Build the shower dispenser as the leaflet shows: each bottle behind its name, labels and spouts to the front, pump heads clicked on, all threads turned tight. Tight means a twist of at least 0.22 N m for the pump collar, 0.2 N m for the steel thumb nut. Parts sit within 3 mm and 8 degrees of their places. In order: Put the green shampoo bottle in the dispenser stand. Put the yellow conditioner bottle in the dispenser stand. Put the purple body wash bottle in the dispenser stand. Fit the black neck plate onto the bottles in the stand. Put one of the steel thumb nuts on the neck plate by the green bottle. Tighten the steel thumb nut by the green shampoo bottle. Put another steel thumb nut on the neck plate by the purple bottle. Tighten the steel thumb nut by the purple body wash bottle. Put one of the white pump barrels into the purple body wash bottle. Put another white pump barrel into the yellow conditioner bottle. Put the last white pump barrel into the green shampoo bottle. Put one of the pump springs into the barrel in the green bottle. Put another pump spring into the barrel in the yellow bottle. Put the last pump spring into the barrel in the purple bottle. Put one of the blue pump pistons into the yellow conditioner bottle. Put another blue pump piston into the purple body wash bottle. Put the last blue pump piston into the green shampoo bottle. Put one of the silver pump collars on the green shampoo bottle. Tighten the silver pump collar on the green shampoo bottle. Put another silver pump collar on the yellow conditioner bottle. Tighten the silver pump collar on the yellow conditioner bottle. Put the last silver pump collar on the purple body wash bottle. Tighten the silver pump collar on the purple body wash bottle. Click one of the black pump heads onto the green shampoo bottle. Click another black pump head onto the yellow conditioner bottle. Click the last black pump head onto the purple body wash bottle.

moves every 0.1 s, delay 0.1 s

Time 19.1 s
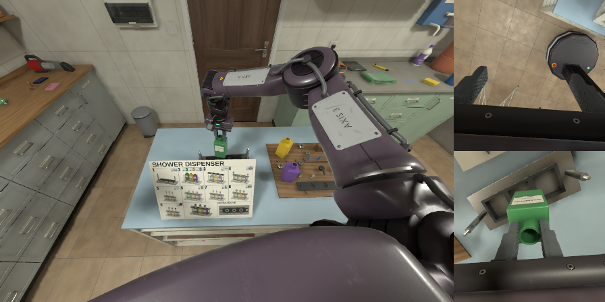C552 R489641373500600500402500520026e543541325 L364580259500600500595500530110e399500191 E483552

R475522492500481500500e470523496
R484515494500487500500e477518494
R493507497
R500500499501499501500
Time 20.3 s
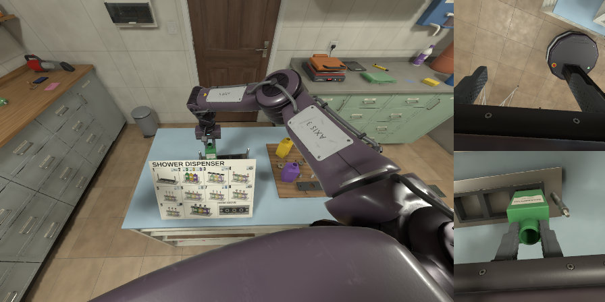C552 R479650370500600500400500494026e531550323 L364580259500600500595500530110e399500191 E483552

hold
hold
hold
R502500498501500501500
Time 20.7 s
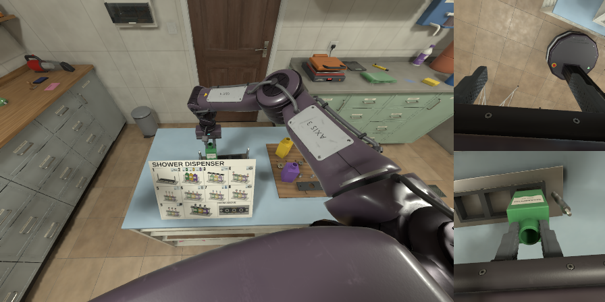C552 R479650371500600500400500494026e531550323 L364579259500600500595500530110e399500191 E483552

R504500497502499502500
R505500496503499503500
R505500495503499504500
R504500495503499504500
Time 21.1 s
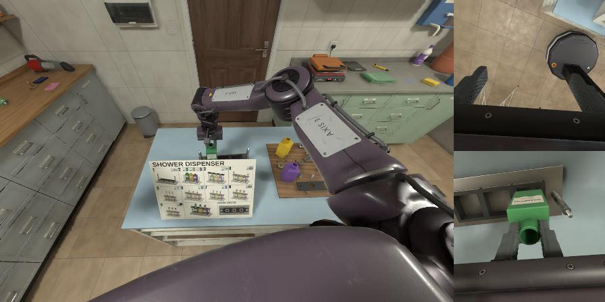C552 R480650370497600504400497493026e536549324 L364580259500600500595500530110e399500191 E483552

R504501495503499504500
R504501496502499504500
R503502497502500503500
R503503497501500502500
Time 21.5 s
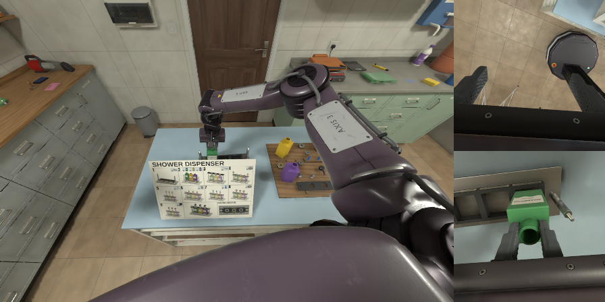C552 R481651368491599507401492491026e543548326 L364579259500600500595500530110e399500191 E483552

R503502497
R504500497500500500500
R503500498
R502500499499500499500
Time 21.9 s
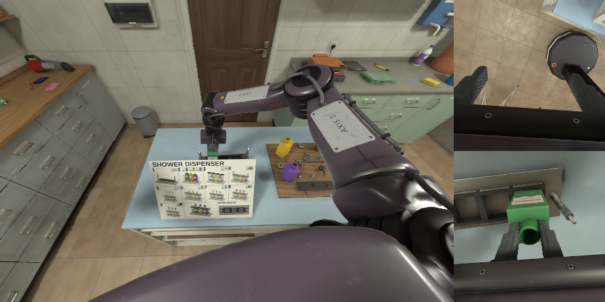C552 R482652368490599508401491491026e546548326 L364580259500600500595500530110e399500191 E483552

R501501500498500498500
R500501500498500497500
R500501500
R500501500499500498500
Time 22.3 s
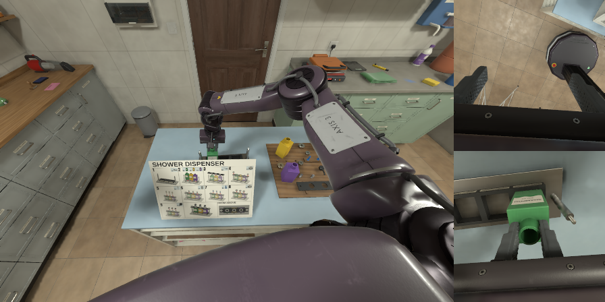C552 R481653368492600506401493491026e543549326 L364580259500600500595500530110e399500191 E483552

R500501500498500497500
R500501501498500497500
R500502501498500497500
R500501501
